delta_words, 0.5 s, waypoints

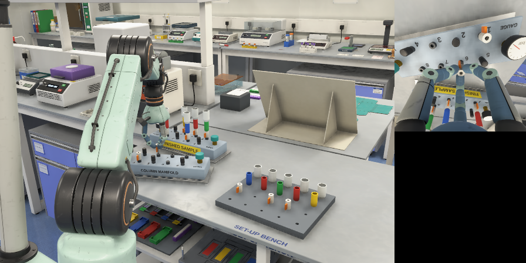R -159 538 1253, 0 100 0, -60 0 80, 9, tips 0 -11 146, 12 7 146, -11 6 145. Base. Camera 635, -1 37 93, 100 4 0

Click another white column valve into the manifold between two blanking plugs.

R down 9 tipaway 0 close 9t500509495i487493493m512495493
